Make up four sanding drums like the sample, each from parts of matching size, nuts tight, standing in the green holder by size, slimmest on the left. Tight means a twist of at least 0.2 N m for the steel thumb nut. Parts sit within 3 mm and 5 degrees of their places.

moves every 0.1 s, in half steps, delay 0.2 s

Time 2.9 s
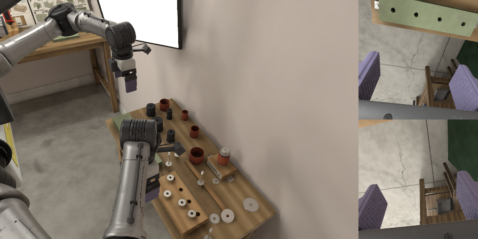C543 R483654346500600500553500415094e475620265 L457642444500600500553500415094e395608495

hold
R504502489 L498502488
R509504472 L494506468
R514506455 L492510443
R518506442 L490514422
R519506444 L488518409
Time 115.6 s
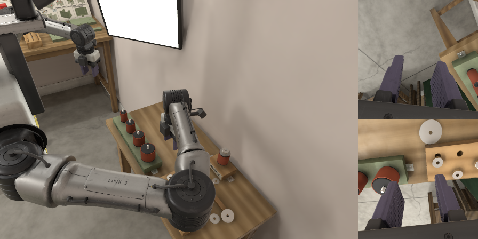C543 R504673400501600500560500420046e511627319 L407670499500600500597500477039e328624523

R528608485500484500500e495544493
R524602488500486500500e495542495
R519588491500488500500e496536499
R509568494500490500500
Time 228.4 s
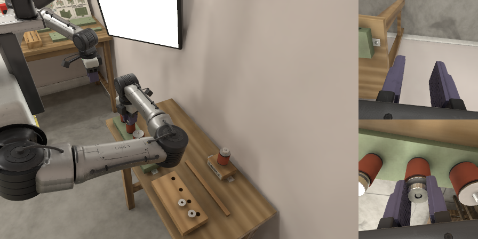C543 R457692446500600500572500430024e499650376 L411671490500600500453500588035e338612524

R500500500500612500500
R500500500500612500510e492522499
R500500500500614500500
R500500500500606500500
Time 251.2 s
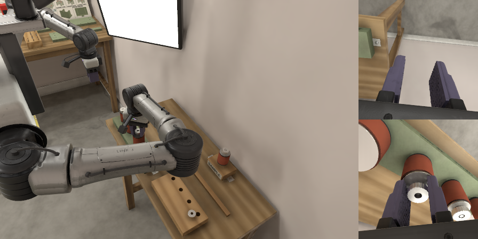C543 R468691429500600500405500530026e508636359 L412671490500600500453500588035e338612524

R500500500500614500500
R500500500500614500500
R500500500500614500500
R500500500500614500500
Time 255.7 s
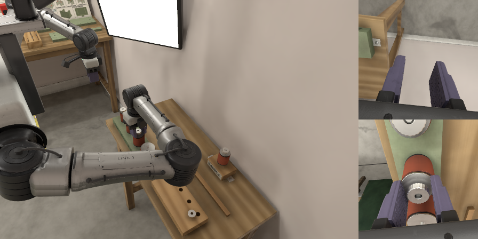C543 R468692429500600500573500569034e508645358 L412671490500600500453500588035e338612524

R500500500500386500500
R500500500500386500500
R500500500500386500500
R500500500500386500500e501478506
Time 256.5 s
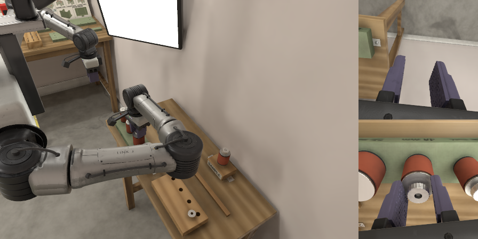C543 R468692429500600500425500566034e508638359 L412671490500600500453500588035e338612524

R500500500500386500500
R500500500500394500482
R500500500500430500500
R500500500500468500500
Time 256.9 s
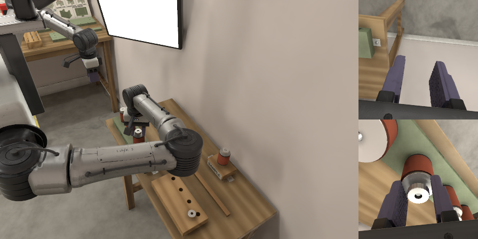C543 R468692429500600500400500490034e508636359 L412671490500600500453500588035e338612524

R500500500500494500500
R500500500500512500500
R500500500500552500500e500498500
R500500500500590500500
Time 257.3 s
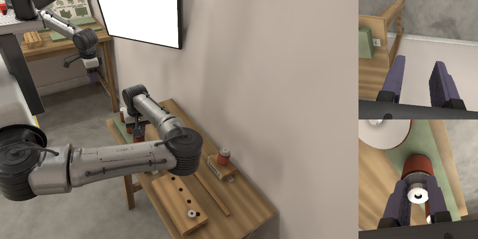C543 R468692429500600500405500469024e508635359 L412671490500600500453500588035e338612524

R500500500500610500500
R500500500500614500500
R500500500500614500500
R500500500500614500500
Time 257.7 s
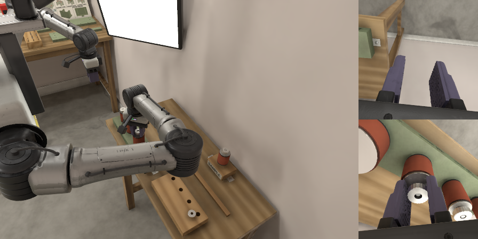C543 R468692429500600500405500533024e508636359 L412671490500600500453500588035e338612524

R500500500500614500500e500508498
R500500500500612500500
R500500500500614500500
R500500500500614500500
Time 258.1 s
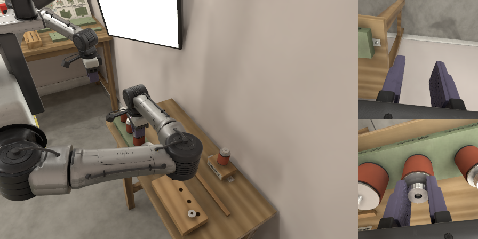C543 R468692429500600500461500592024e508639358 L412671490500600500453500588035e338612524

R500500500500612500500
R500500500500612500500
R500500500500612500500e498510500
R500500500500614500500
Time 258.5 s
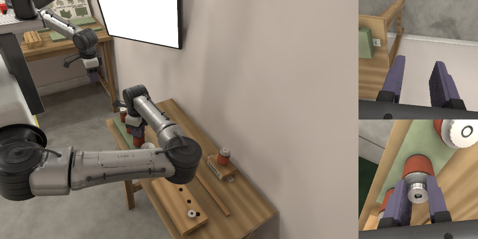C543 R468692429500600500541500591024e508642358 L412671490500600500453500588035e338612524

R500500500500614500500
R500500500500614500500
R500500500500614500500
R500500500500612500500
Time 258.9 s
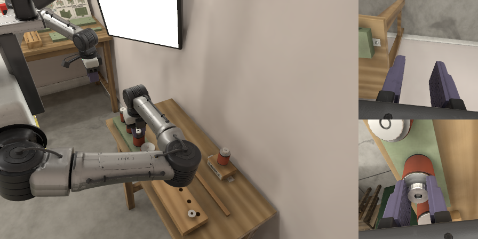C543 R468692429500600500595500531024e507646357 L412671490500600500453500588035e338612524

R500500500500612500500
R500500500500614500500e496514501
R500500500500614500500
R500500500500614500500
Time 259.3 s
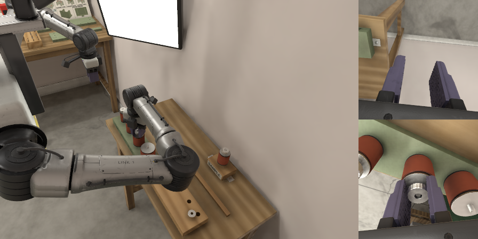C543 R468692429500600500587500451024e506650357 L412671490500600500453500588035e338612524

R500500500500614500500
R500500500500612500500
R500500500500612500500
R500500500500612500510e494518499
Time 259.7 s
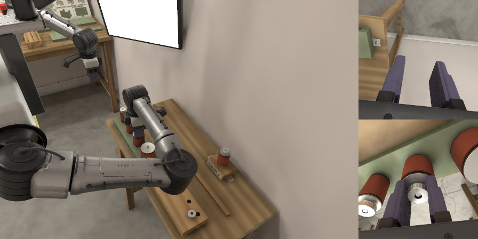C543 R468692429500600500513500401024e505656357 L412671490500600500453500588035e338612524

R500500500500614500500
R500500500500608500500
R500500500500568500500
R500500500500526500500
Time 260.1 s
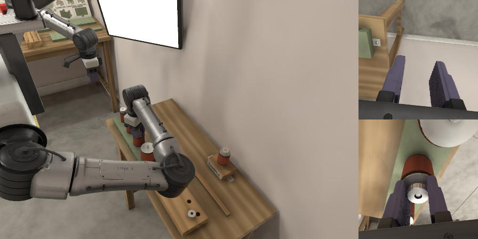C543 R468692429500600500444500417029e504659357 L412671490500600500453500588035e338612524

hold
hold
hold
hold
R500500500500452500500
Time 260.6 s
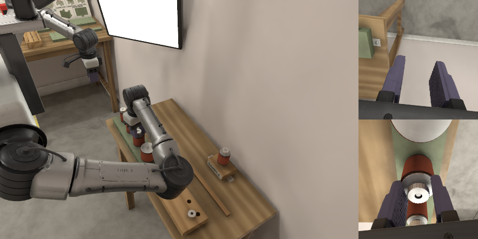C543 R468692429500600500428500430034e503662357 L412671490500600500453500588035e338612524

R500500500500406500500
R502500500500388500500
R500500500500388500500e510470500
R500500500500388500500
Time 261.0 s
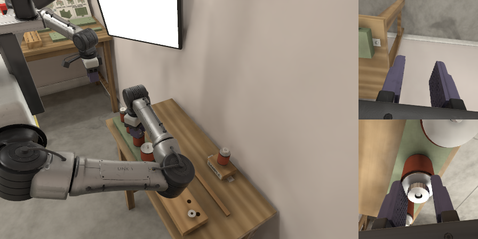C543 R468692429500600500464500407034e503660357 L412671490500600500453500588035e338612524

R500498500500386500500
R500500498498388500500
R500500500500388500500
R500500500500388500500
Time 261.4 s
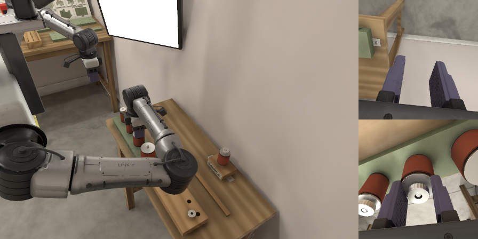C543 R468692429500600500545500411034e505654357 L412671490500600500453500588035e338612524

R500498500500386500500e507474503
R500500500500386500500
R500500500500386500500
R500500500498386500500
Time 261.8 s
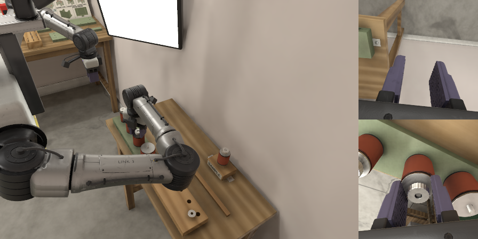C543 R468692429500600500596500472034e507650357 L412671490500600500453500588035e338612524

R500498500500386500500
R500500500500388500500e504478501
R500500500500388500500
R500500502500386500500
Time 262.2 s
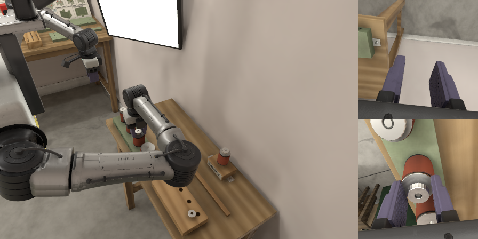C543 R468692429500600500585500552034e507646357 L412671490500600500453500588035e338612524

R500500500500386500500
R500500500500388500500
R500500500500388500500
R500500500500386500500e502480502
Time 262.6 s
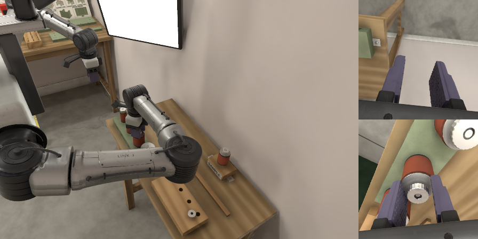C543 R468692429500600500519500598034e508642358 L412671490500600500453500588035e338612524

R500500500500386500500
R500500500500388500500
R500500500500388500500
R500498500500386500500
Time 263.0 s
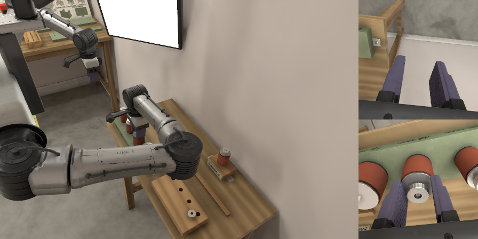C543 R468692429500600500441500580034e508638359 L412671490500600500453500588035e338612524

R500500500500386500500
R500500500500386500500
R500500500500394500482e502484500
R500500500500430500500
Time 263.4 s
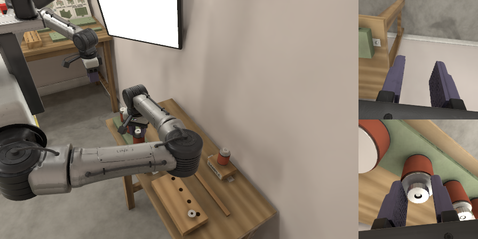C543 R468692429500600500401500511034e508636359 L412671490500600500453500588035e338612524

R500500500500468500500
R500500500500494500500
R500498500500512500500
R500500500500552500500
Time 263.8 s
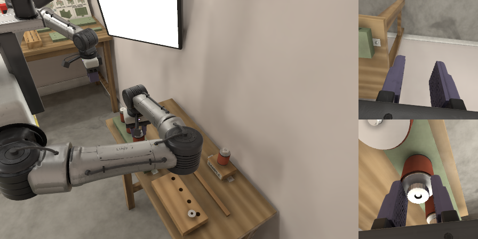C543 R468692429500600500405500468034e508634359 L412671490500600500453500588035e338612524

R500500500500590500500
R500500500500610500500
R500500500500614500500e501508496
R500500500500614500500
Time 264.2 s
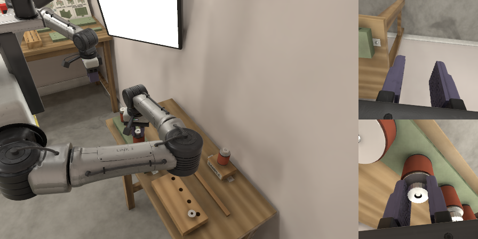C543 R468692429500600500403500523024e508636359 L412671490500600500453500588035e338612524

R500500500500612500500
R500500500500614500500
R500500500500614500500
R500500500500614500500e498512500
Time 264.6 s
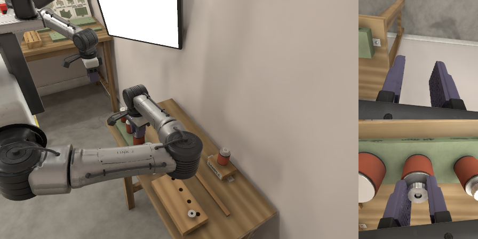C543 R468692429500600500442500582024e508638359 L412671490500600500453500588035e338612524

R500500500500612500500
R500500500500614500500
R500500500500614500500
R500500500500614500500
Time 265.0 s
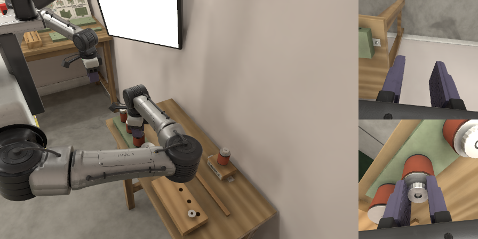C543 R468692429500600500521500598024e508641358 L412671490500600500453500588035e338612524

R500500500500612500500e498514498
R500500500500612500500
R500500500500614500500
R500500500500614500500
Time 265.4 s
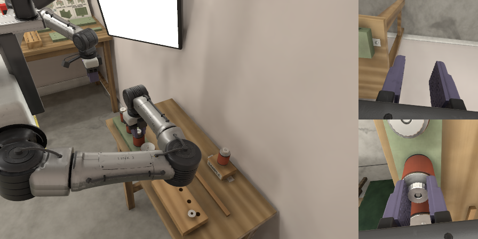C543 R468692429500600500586500551024e508645357 L412671490500600500453500588035e338612524

R500500502500614500500e496514501
R500500502500612500500
R500500500500612500500
R500500500500614500500
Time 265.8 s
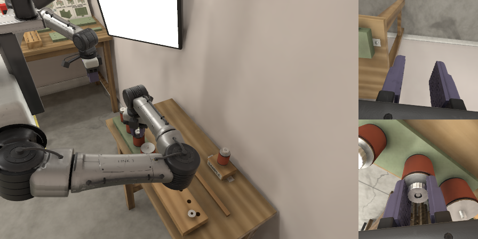C543 R468692429500600500595500470024e507648357 L411671490500600500453500588035e338612524

R500500500500614500500
R500500500500612500500e494518501
R500500500500612500500
R500500500500614500500
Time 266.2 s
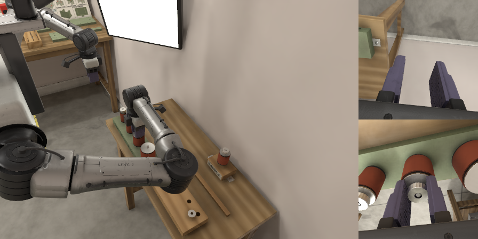C543 R468692429500600500542500409024e505653357 L411671490500600500453500588035e338612524

R500500500500614500510
R500500500500612500509
R500500500500604500500e492520501
R502500500500568500500
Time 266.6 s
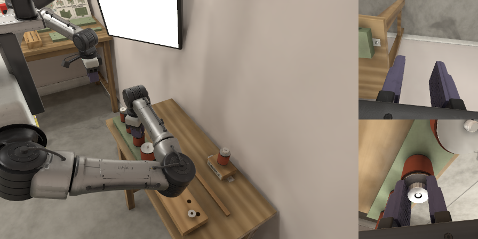C543 R468692429500600500462500408024e504658357 L412671490500600500453500588035e338612524

R502502500500526500500
hold
hold
hold
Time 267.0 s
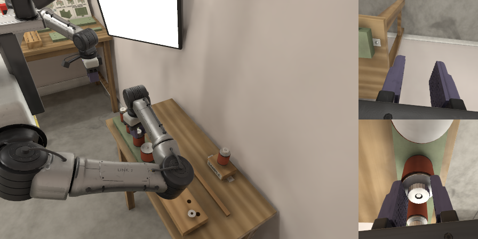C543 R468692429500600500428500430033e503661357 L412671490500600500453500588035e338612524

hold
R500500500500454500500
R500500500500408500500
R500498500500388500500
R500498500500388500500
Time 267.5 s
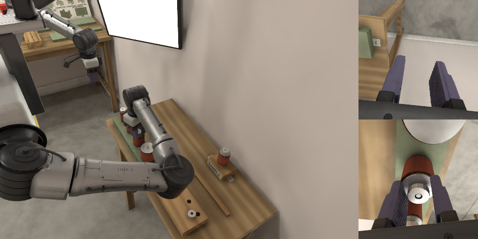C543 R468692429500600500446500416033e503661357 L411671490500600500453500588035e338612524

R500500500500388500500e510470500
R500500500500386500500
R500500500498386500500
R500500500498386500500
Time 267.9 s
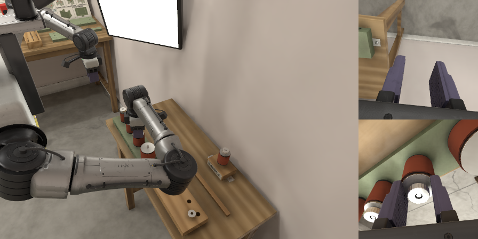C543 R468692429500600500525500403033e505655357 L411671490500600500453500588035e338612524

R500500500500386500500
R500500500500386500500
R500500500500388500500e506476501
R500498500500388500500
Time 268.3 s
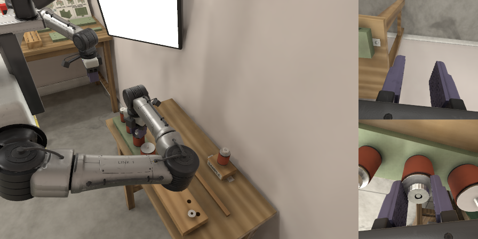C543 R468692429500600500588500453033e506651357 L412671490500600500453500588035e338612524

R500500500500388500500
R500500500500386500500
R500500500500386500500
R500498500500386500500
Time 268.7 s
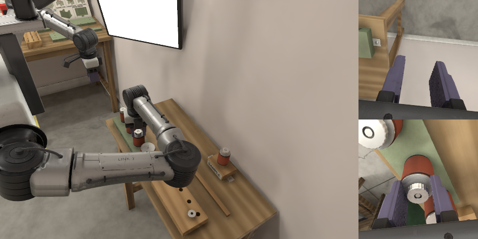C543 R468692429500600500594500533033e507646357 L412671490500600500453500588035e338612524

R500500500500386500500e503478504
R500500500500388500500
R500500500500388500500
R500500500500386500500
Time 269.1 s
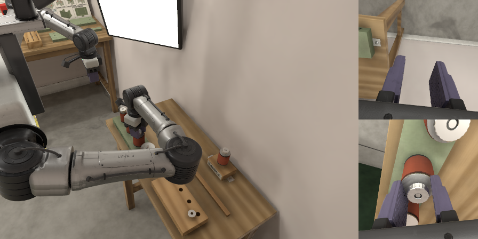C543 R468692429500600500539500592033e508643358 L412671490500600500453500588035e338612524

R500500500500388500500
R500500500500388500500
R500500500500386500500
R500500500500386500500e501482504
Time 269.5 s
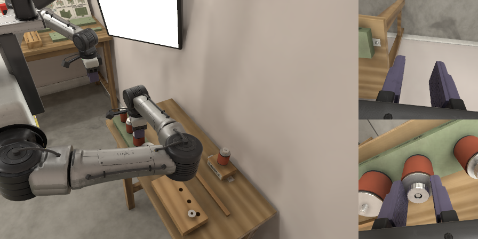C543 R468692429500600500459500591033e508640358 L412671490500600500453500588035e338612524

R500500500500388500500
R500498500500386500500
R500500500500386500500
R500500500500394500483
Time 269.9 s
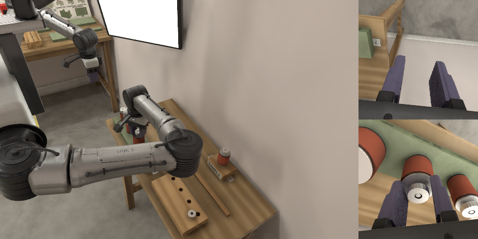C543 R468692429500600500405500531033e508636359 L412671490500600500453500588035e338612524

R500500500500430500500
R500500500500470500500
R500500500500494500500
R500500500500512500500
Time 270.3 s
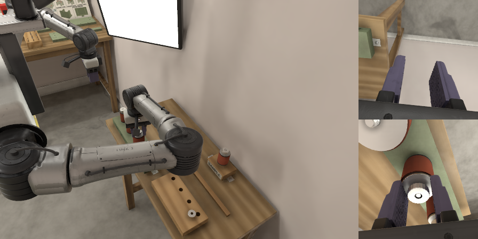C543 R468692429500600500405500468025e508635359 L412671490500600500453500588035e338612524

R500500500500550500500e500500500
R500500500500588500500
R500500500500606500500
R500500500500610500500
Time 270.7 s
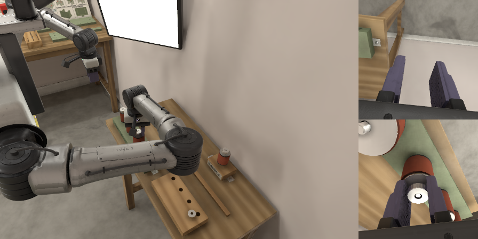C543 R468692429500600500400500502024e508635359 L412671490500600500453500588035e338612524

R500500500500612500500e500510498
R500500500500610500500
R500500500500610500500
R500500500500610500500
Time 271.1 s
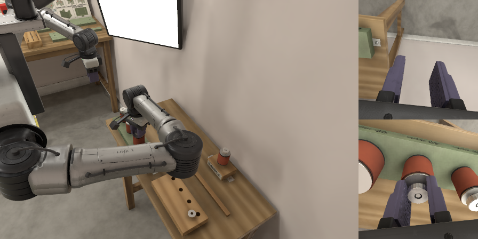C543 R468692429500600500425500566024e508637359 L412671490500600500453500588035e338612524

R500500500500610500500
R500500500500610500500e500508498
R500498500500610500500
R500498500500610500500
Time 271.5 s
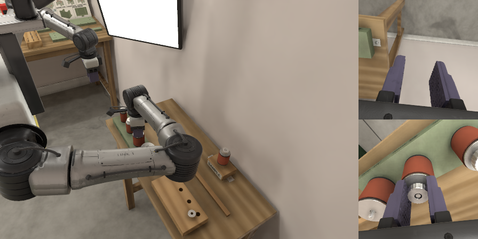C543 R468692429500600500496500600024e508641358 L412671490500600500453500588035e338612524

R500498500500610500500
R500498500500612500500
R500498500500610500500
R500498500500610500500
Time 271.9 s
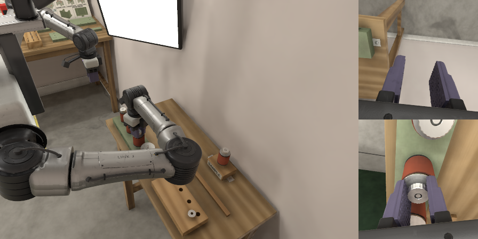C543 R468692429500600500569500572024e508643358 L411671490500600500453500588035e338612524

R500498500500610500500e498512498
R500498500500610500500
R500498500500610500500
R500498500500610500500
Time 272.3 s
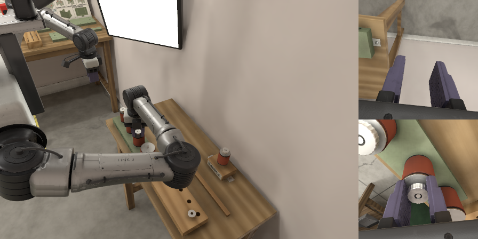C543 R468692429500600500600500500024e507647357 L411671490500600500453500588035e338612524

R500498500500610500500
R500498500500612500500e496514501
R500498500500612500500
R500498500500604500500
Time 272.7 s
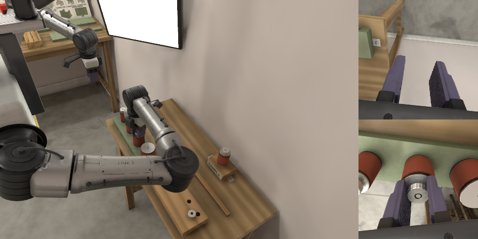C543 R468692429500600500570500428024e506651357 L411671490500600500453500588035e338612524

R500498500500568500500
R502500502500528500500
hold
hold
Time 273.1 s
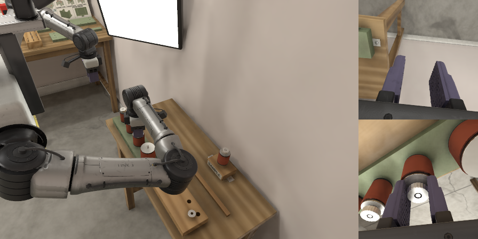C543 R468692429500600500518500402025e505655357 L411671490500600500453500588035e338612524

R502500500500472500500
R502500500500448500510
R502500500500458500500
hold
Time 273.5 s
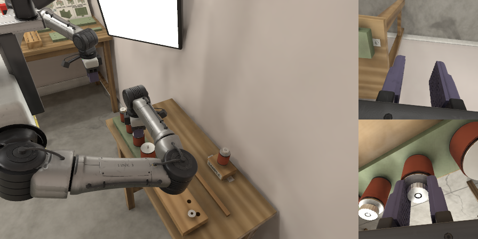C543 R468692429500600500531500405025e505654357 L411671490500600500453500588035e338612524

hold
R500500500500500500500
hold
R500496500
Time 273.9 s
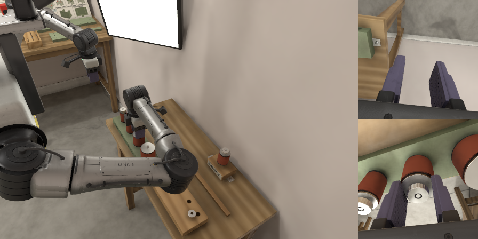C543 R468692429500600500542500409035e506653357 L412671490500600500453500588035e338612524

R500474500500496500500
R503448495500490500500
R513426481500480500500
R526418463500470500500
